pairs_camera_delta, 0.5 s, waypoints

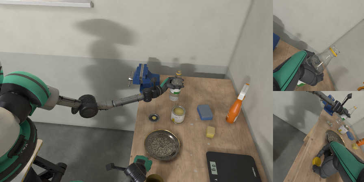R 8 364 898, 1 75 66, 25 -64 72, 15, tips 15 25 124, 15 67 125, 7 45 63, -10 43 56, -22 42 51. L 266 -39 1181, 99 11 -6, -12 68 -72, 26, tips 15 -31 123, 21 -77 124, 4 -67 123, -12 -74 121, -28 -103 103. Camera 888, 0 -74 -67

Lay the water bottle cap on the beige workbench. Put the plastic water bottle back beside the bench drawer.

R: position x=+0 y=+1 z=+1 rotation rx=+0.5 ry=+0.0 rz=+0.0 grip=+11 thumb thumb_x=+0 thumb_y=-10 thumb_z=+0 index index_x=+0 index_y=+11 index_z=+0 middle middle_x=+0 middle_y=-1 middle_z=+5 ring ring_x=+0 ring_y=-2 ring_z=+4 little little_x=+0 little_y=-1 little_z=+4 | L: position x=+1 y=+1 z=+1 rotation rx=+0.2 ry=-0.1 rz=-0.2 grip=-14 thumb thumb_x=+3 thumb_y=-23 thumb_z=-7 index index_x=+0 index_y=+11 index_z=-1 middle middle_x=+0 middle_y=+5 middle_z=-2 ring ring_x=+0 ring_y=+4 ring_z=-1 little little_x=+0 little_y=+0 little_z=+0
